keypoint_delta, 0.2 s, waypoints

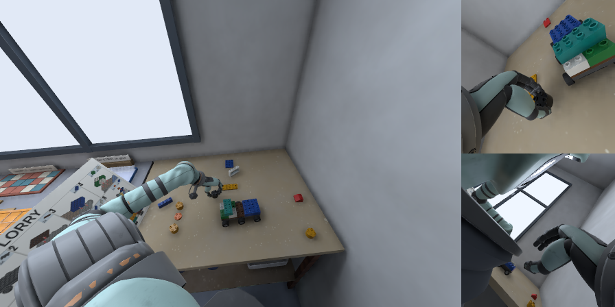R 183 466 -29, -44 50 74, -25 -87 43, 35, tips 13 16 104, 18 63 106, 4 64 105. L -104 581 436, 0 100 0, -88 0 -48, 26, tips 12 -19 104, 20 -57 106, 6 -57 105. Base. Head 40 35. Camera 623, -3 63 78, 100 5 0

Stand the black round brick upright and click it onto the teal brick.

R500500500499496501501504497t500500500i500500500 L511464484513499508489499490t501488497i499507498m499505498 B500500500
